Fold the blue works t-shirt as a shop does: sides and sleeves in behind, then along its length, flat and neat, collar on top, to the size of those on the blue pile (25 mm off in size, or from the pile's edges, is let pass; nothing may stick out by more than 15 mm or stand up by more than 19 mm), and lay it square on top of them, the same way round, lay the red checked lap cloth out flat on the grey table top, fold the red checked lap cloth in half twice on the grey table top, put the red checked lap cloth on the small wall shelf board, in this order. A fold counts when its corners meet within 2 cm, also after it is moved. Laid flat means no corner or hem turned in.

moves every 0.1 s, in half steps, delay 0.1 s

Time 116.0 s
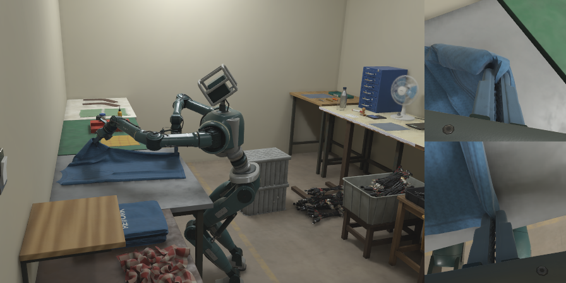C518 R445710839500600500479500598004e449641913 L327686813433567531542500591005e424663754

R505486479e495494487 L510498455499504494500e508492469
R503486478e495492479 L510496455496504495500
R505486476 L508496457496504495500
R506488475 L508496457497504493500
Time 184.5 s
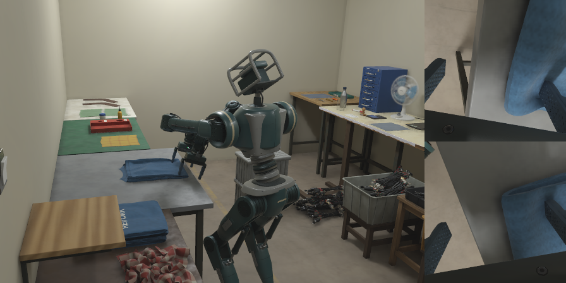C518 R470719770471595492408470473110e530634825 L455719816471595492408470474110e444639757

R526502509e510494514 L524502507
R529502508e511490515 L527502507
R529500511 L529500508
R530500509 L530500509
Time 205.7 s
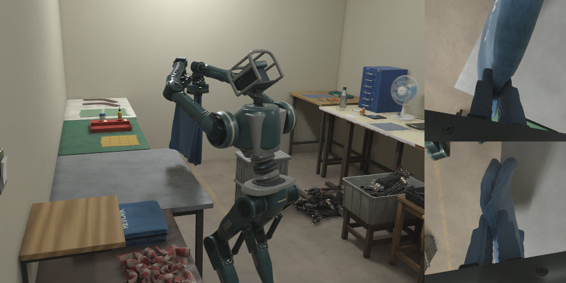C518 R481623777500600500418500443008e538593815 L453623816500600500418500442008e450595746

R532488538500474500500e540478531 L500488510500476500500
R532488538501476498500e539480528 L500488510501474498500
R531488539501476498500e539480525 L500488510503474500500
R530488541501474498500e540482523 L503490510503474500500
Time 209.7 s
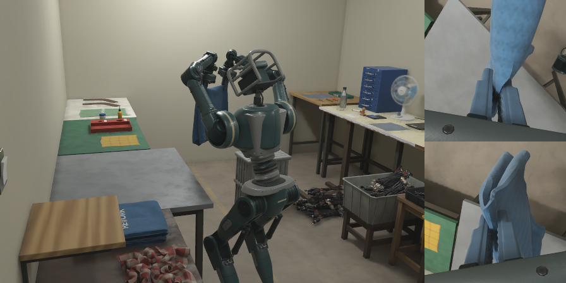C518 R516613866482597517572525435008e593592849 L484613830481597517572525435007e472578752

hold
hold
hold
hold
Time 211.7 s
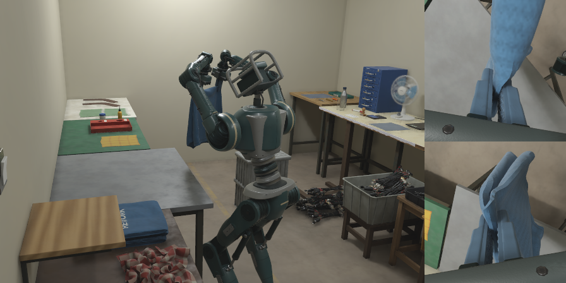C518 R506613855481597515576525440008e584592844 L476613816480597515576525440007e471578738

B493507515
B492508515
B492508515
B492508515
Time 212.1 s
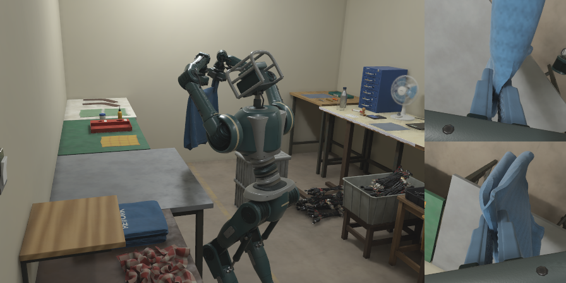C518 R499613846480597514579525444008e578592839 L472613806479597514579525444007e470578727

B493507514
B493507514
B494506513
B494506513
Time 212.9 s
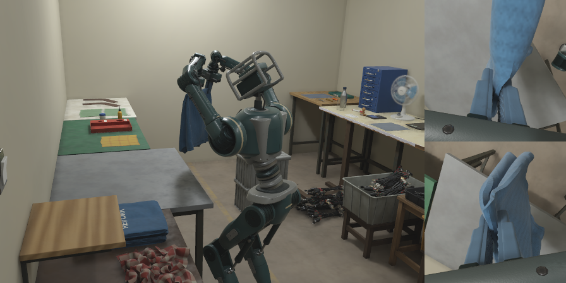C518 R491613835479597513583525450008e570592833 L467613793478597513583525450007e471578714

B497504507
B498503505
R500500500 B498502504
hold
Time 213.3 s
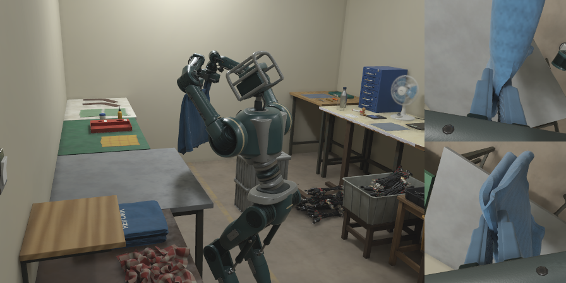C518 R489613831479597512584525452008e568592832 L465613789478597513584525452007e471578710

hold
hold
hold
hold
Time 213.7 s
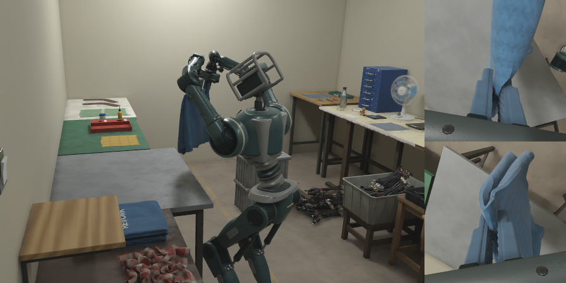C518 R489613831479597512584525452008e568592831 L465613789478597512584525452007e471578710

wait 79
B498500502
B489501509
B475503521
B461504533
B450504542
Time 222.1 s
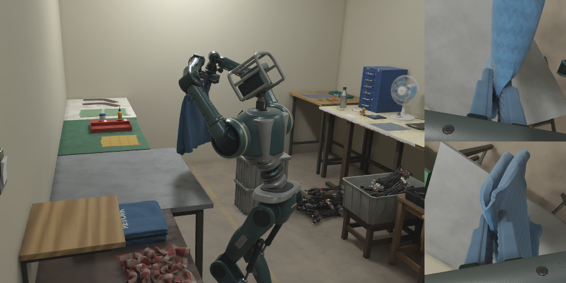C518 R489614826478597511586524454008e568592828 L466614783478597511586525455007e475578704

B444504547
B441505550
B443505548
B450504543
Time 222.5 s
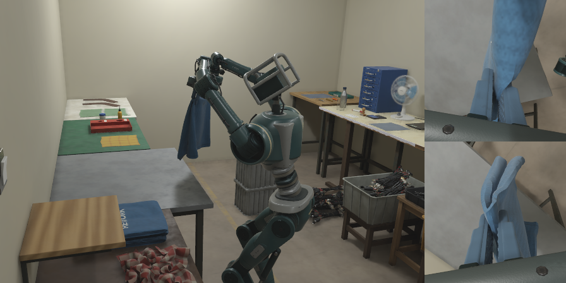C518 R492613799477597509591525467008e570592813 L476613754476597509591525467007e495578677

B461503534
B474502523
B488501511
B497502506
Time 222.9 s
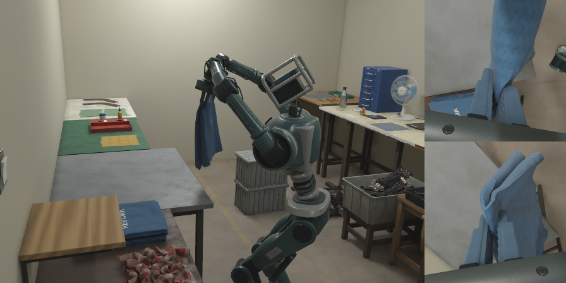C518 R498613779476597506594525477008e573592801 L486613732475597506594525477007e513578658

B500507509
B498513518
B495518527
B493523535
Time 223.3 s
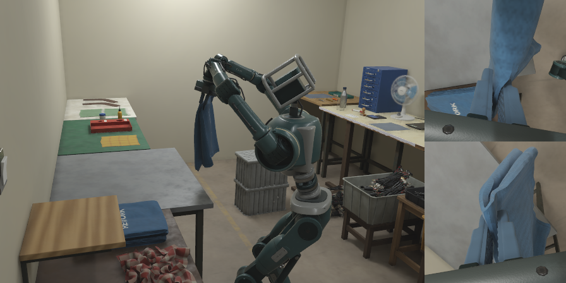C518 R494613774476597505595525480008e569592797 L484613726475597505595525480007e514578652

B492527541
B491531546
B490533550
B489535553
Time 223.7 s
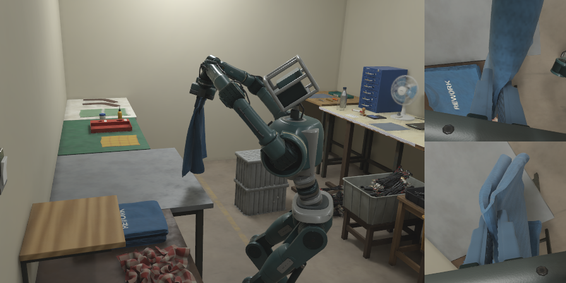C518 R484613749475597502597525491008e555592781 L480613700475597502596525491007e518578631

B489535554
B489535553
B490533551
B490532549
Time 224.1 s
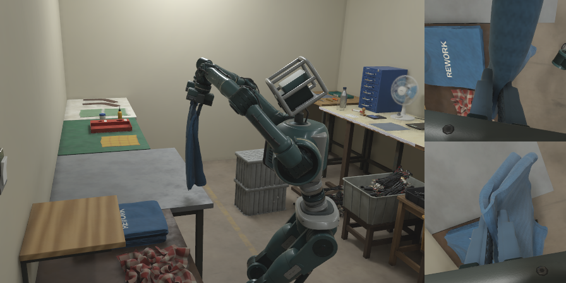C518 R475613713475597498597525507008e540592757 L478613665475597498597525507007e527578603

B491529544
B493525538
B495520531
B496516524
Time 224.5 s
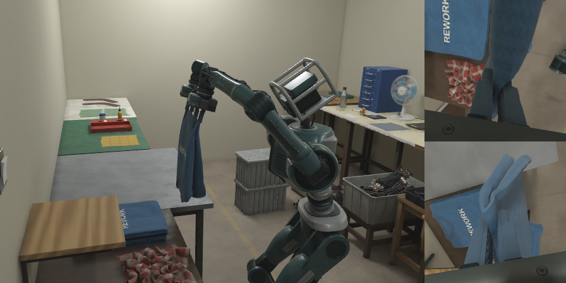C518 R471613683476597495595525520008e530592736 L482613635475597495595525520007e539578581

B497511516
B499505507
B505501502
B515501501
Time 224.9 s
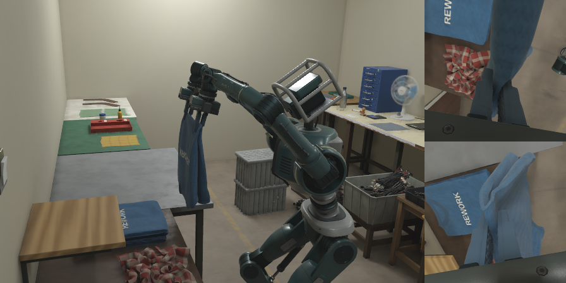C518 R471613671476597494594525525008e527592727 L484613624476597494593525525007e544578573

B528503503
B540506504
B549508505
B556509506
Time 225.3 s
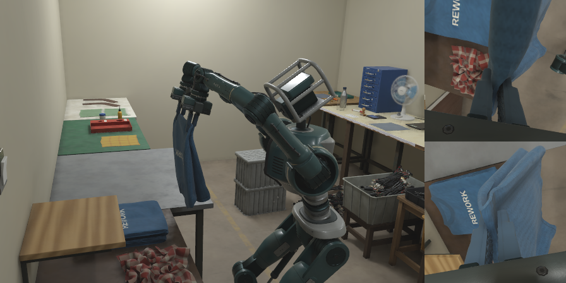C518 R460613668476597493593525526008e515592724 L474613622476597493593525526007e533578570

B561509506
B563509506
B562509506
B558509506
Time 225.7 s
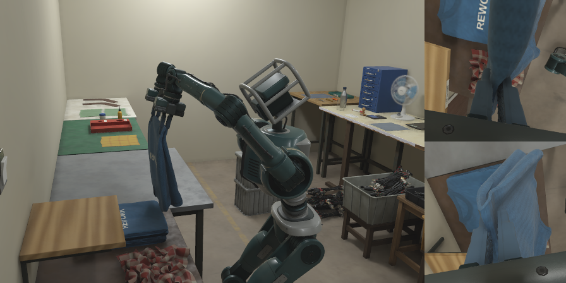C518 R431613658476597493593525528008e482592713 L445613611476597493593525528007e503578560

B553508506
B544506505
B534505504
B523503502
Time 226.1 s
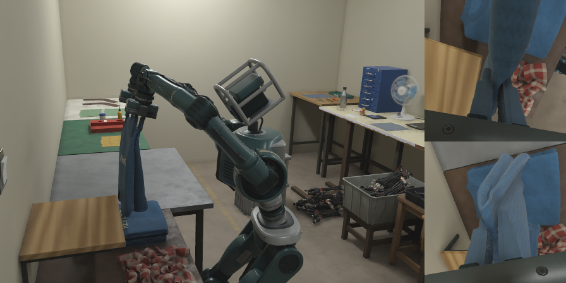C518 R411613650477597493593524529008e464592707 L425613603476597493592525529007e488578554

B510501501
hold
hold
hold
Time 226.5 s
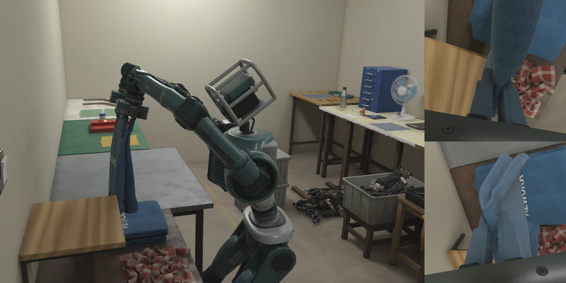C518 R405613647477597493592525529008e458592705 L420613601476597492592525529007e482578552

hold
hold
hold
hold
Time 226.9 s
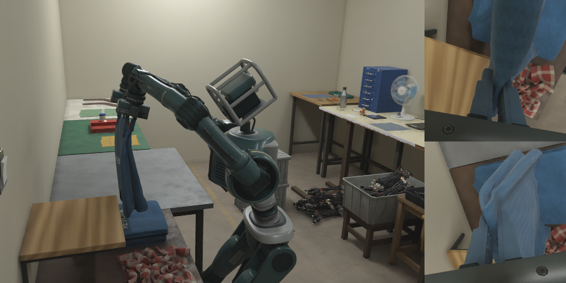C518 R405613648476597493592525529008e458592706 L420613601476597492592525529007e482578552

hold
hold
hold
hold
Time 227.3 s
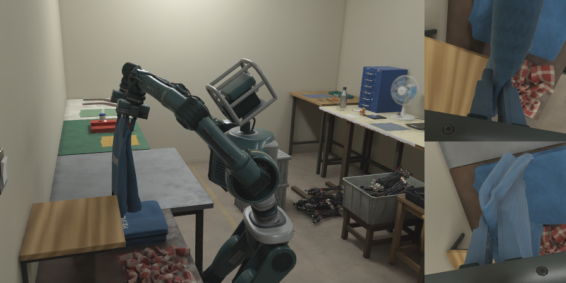C518 R405613648476597493592525529008e458592705 L420613601476597492592525529007e482578552

hold
hold
hold
hold
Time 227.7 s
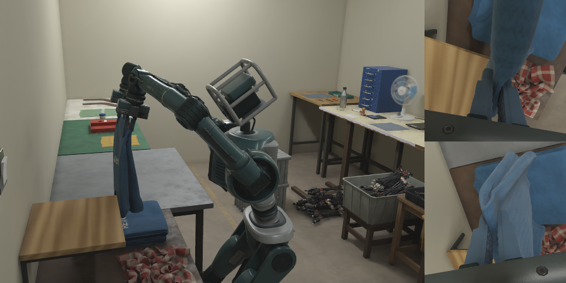C518 R405613647476597493592525529008e458592705 L420613601476597492592525529007e482578552

hold
hold
hold
hold
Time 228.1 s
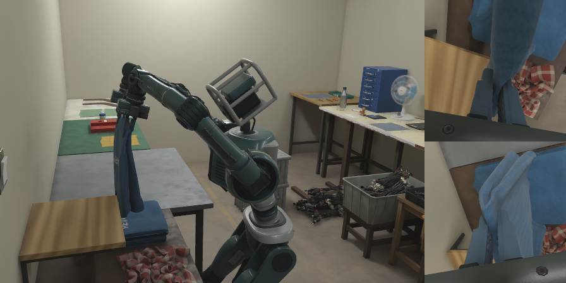C518 R405613647476597493592525529008e458592705 L420613601476597492592525529007e482578552

hold
hold
hold
hold
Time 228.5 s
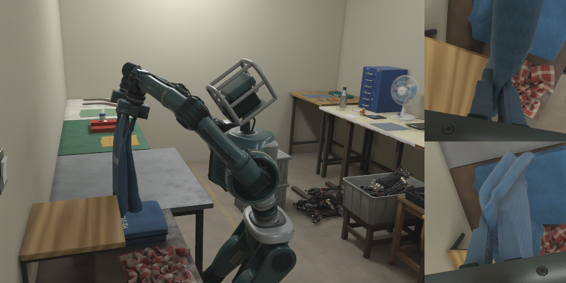C518 R405613647476597493592525529008e458592705 L420613601476597492592525529007e482578552

hold
hold
hold
hold
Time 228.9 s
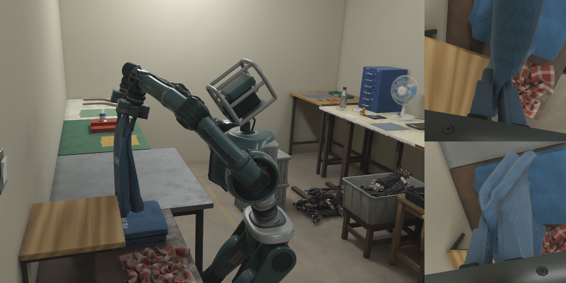C518 R405613647476597493592525529008e458592705 L420613601476597492592525529007e482578552

hold
hold
hold
hold
hold
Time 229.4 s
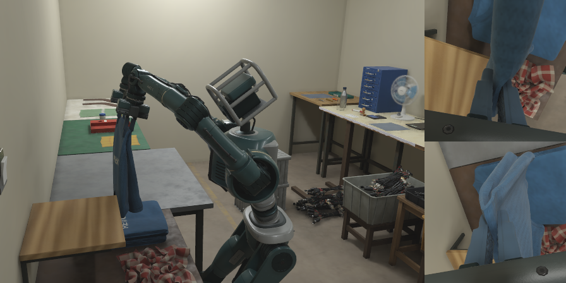C518 R405613647476597493592525529008e458592705 L420613601476597492592525529007e482578552

hold
hold
hold
R492500497499500502500 L492500497499500502500
R483500496498500506500 L483500496498500506500
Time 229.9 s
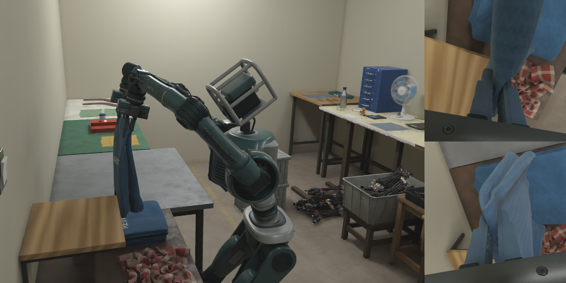C518 R405613647476597493592525529008e458592705 L420613601476597492592525529007e482578552

R471500492497498510500 L471500492499500509500
R462500488496498512500 L463498491496500512500
R458500487496500512500 L456498489495500514500
R459498488495500514500 L458500487495498514500
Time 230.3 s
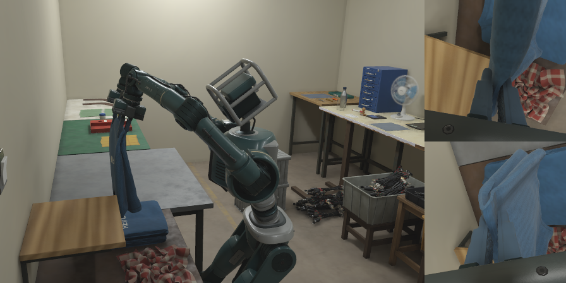C518 R400613646471595490590531529008e457593704 L415613600470595490591531529007e481579553

R459498488495498514500 L459498488496498512500
R459498488497498515500 L461498489496500512500e497502508
R459500488497500515500 L458500490497500515500e498502506
R459500488495500514500 L459500488497500515500e497504505
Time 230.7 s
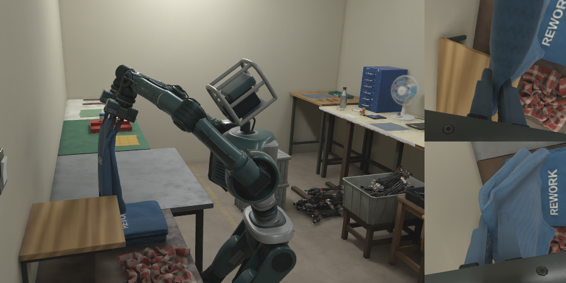C518 R390613643462591487587540529008e455594702 L405613597462592487587540528007e480581554

R458502487496500512500 L459500488496500512500
R460502487496500512500 L459500488496500512500
R460502487495500514500 L459502488496500512500
R460502487495500514500 L459502488496500512500
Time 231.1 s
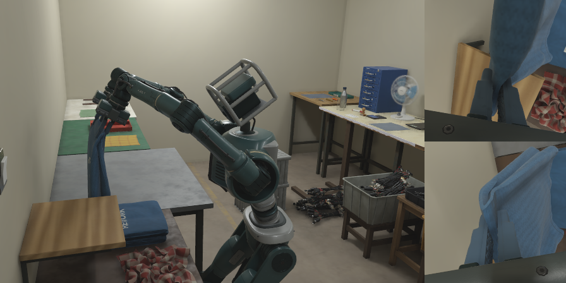C518 R380614640452586485582550527008e453596699 L395614594452586484582550527007e477583556

R459502488496500512500 L461502489495500514500
R459502488496500512500 L459502488495500514500
R459500488496500512500 L459500488496500512500
R459502488496500512500 L461500489496500512500e493506507
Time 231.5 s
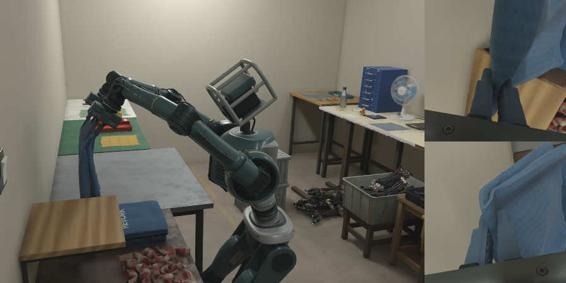C518 R371614637445581482577558525008e451598695 L386614591444581482577558525007e475586558

R461502489496500512500 L461502489496500512500e493508507
R462504488496500512500 L461504489497500510500e491512509
R462506488497500510500 L460506487497500510500
R460506487497500510500 L460504487497500510500
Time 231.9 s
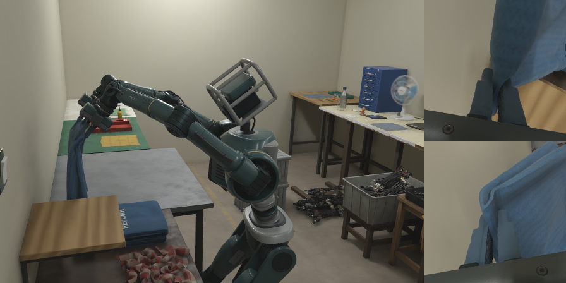C518 R364615635439577480573564524008e449599693 L379615589439577480573564524007e473587559

R460504487497500510500 L462504488497500510500
R462504488497500510500 L461504489497500510500
R462504488496500509500 L461504489496500509500
R462508488496500509500 L462506488496502509500
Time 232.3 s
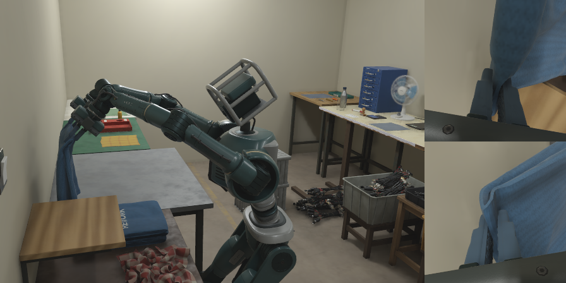C518 R355616632434572479568570522008e447602688 L370616586434572478568570523007e470591561

R466514488 L466514488
R472520488499500504500 L472522488
R475526487 L477526491
R480530491 L479528492
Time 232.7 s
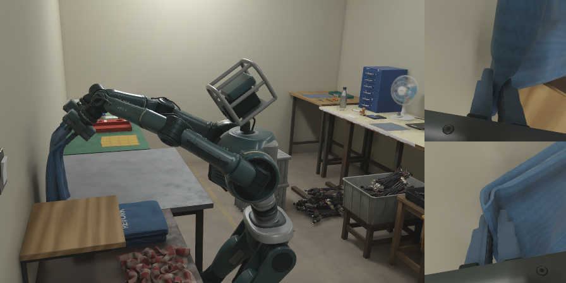C518 R348619629431569478565573521008e444605682 L363619583431569477566573521007e467597564

R489534492500500500500 L486534492
R493536495501500498500 L495536494
R498530499 L500530497501500498500
R500520497 L498520499e499502502
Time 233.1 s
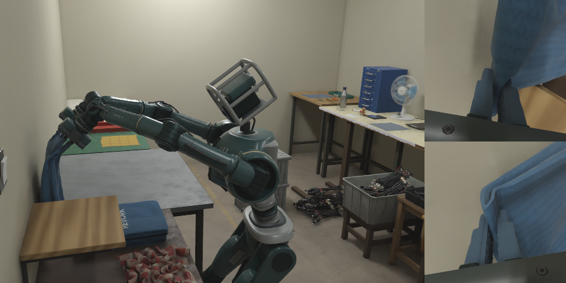C518 R345627628431569478566572521008e443609679 L360627581431569477565573521007e465600563

R500510500498500499500 L500508500
hold
hold
hold
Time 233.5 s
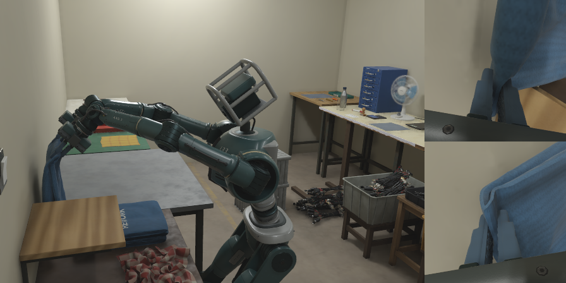C518 R344629628432569478566572521008e442610680 L360629581431569478566572521007e465600563

L500500500
hold
hold
hold
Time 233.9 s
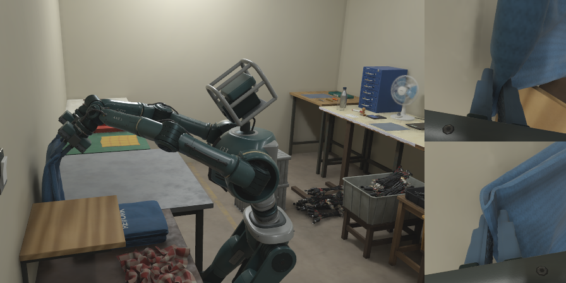C518 R345629627432570478566572521008e442610680 L360629581432569478566572521007e465600562

hold
hold
hold
hold
hold
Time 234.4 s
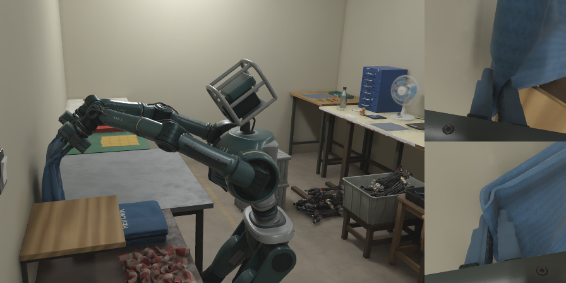C518 R345629627432570478566572521008e442610680 L360629581432569478566572521007e465600562

R502500497 L502500497
R505502493 L505502493
R507504490502500501500 L507504490
R510506490 L509508487501498498500
R511508491501500498500 L510510490
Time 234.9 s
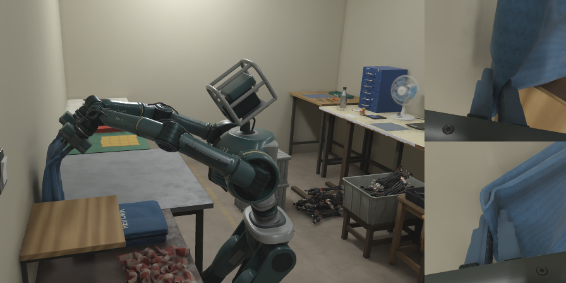C518 R345630626432570478566572521008e442610680 L360630580432569478566572521007e465599560

R512510494 L512510494501500498500
R512512494500500497500 L512512496
R512514496 L512514496501500498500
R514514500502500497500 L513512499
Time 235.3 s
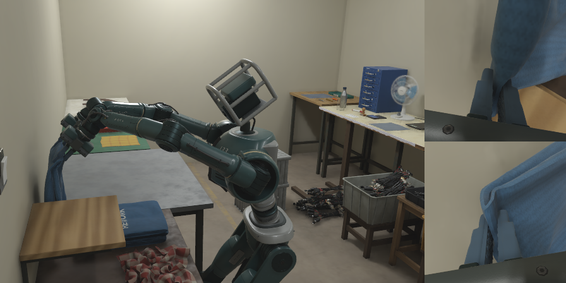C518 R348632625432571478567571522008e443610681 L363633579433571478567571522007e466598556

R515512503 L515510503501500496500
R517508504500500497500 L517510504
R517508504500498497500 L515510503502500497500
R512508504 L513508502
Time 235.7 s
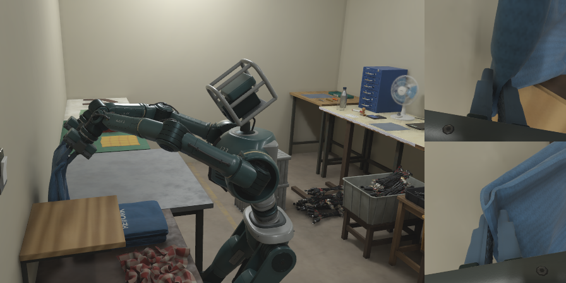C518 R351635625434572479569569522008e443610684 L366635579434572479569569523007e467597554

R508506503501500498500e502490504 L509506501
R504502501e503492500 L504502501498500499500
hold
L500500503500500500500
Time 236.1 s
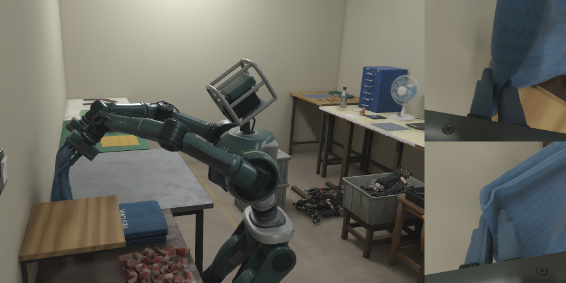C518 R353636625435573479570568523008e443609686 L368636579436573479570568523007e468597553

hold
L500500500
hold
hold
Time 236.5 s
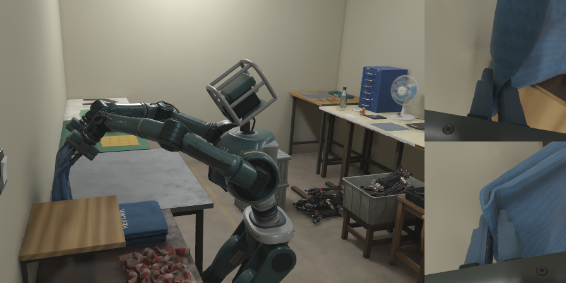C518 R353636625435573479570568523008e443609686 L368637579436573479570568523007e468597553

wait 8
R504500501 L504498501
R510500503500500500500 L510498503
R517498507501500498500 L518498506500500500500
R523498509 L523500506501500498500
